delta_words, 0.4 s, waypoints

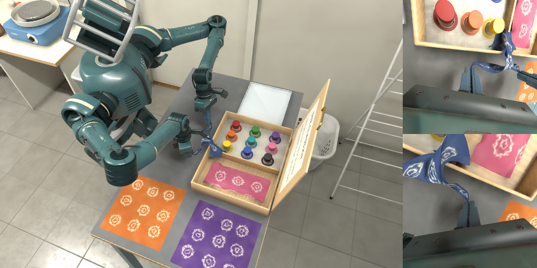R -99 1018 683, 9 100 2, 20 0 -98, 2. L -18 1012 843, 8 94 -34, -49 -27 -83, 2. Base. Camera 1091, -4 79 61, 100 5 0

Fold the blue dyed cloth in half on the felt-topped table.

R left 3 down 16 away 1 close 1 L left 1 down 15 away 1 tipnear 1 ccw 1 close 1 B500500500
